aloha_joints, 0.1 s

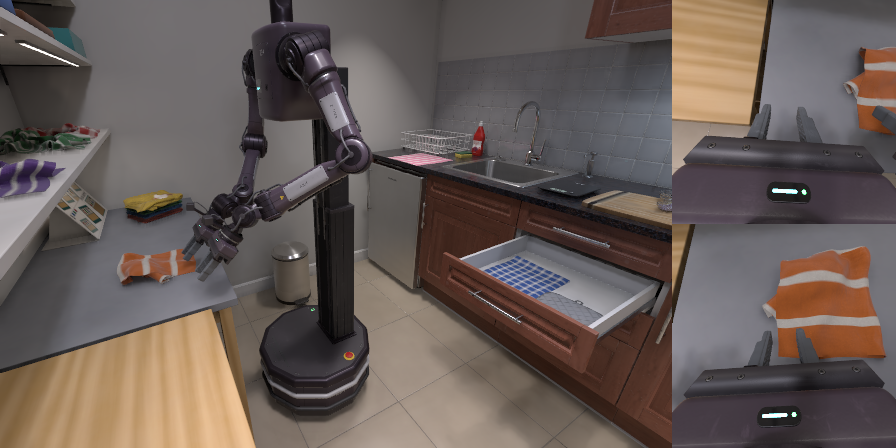R joints 9 2 -66 63 43 -38 31, 465 23 846, 71 -3 -71, -1 -100 3, 34. L joints -16 31 -32 94 16 -28 35, 441 214 866, 71 -2 -71, 0 -100 3, 37. Torso joints 940. Base. Camera 486 1117 1356, -44 -81 -39, -87 49 -2
[-0.279, 0.539, -0.562, 1.639, 0.272, -0.480, 0.614, 0.34, 0.153, 0.028, -1.151, 1.105, 0.757, -0.660, 0.540, 0.31, 0.940, 0.000, 0.000, 0.000]

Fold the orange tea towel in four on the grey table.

[-0.280, 0.541, -0.561, 1.639, 0.271, -0.479, 0.615, 0.34, 0.153, 0.020, -1.150, 1.084, 0.752, -0.648, 0.548, 0.31, 0.940, 0.000, 0.000, 0.000]
